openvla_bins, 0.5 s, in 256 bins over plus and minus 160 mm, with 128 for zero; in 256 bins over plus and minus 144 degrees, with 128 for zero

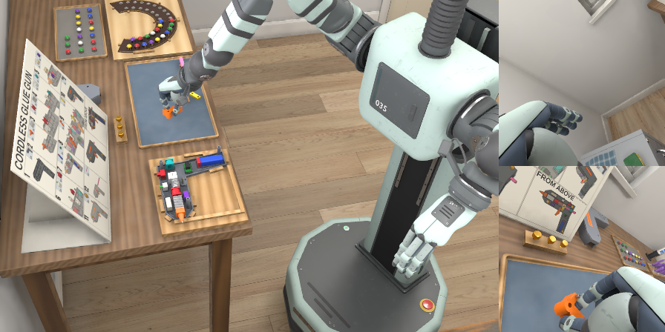R -200 -146 1531, -4 69 72, -83 -42 36, 2, tips 15 29 105, 14 49 105, 6 38 53, -8 35 47. L 279 136 971, -4 68 73, 80 -41 43, 81, tips 13 10 103, 18 -89 104, 3 -89 105, -11 -90 102. Base. Camera 1096, 4 -68 -73

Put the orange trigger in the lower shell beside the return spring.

151 193 65 127 142 143 1 127 128 129 128 128 128 128 128 128 128 129 128 128 129 128 128 128 128 255 128 128 128 128 128 128 128 128 128 128 128 128 128 128 128
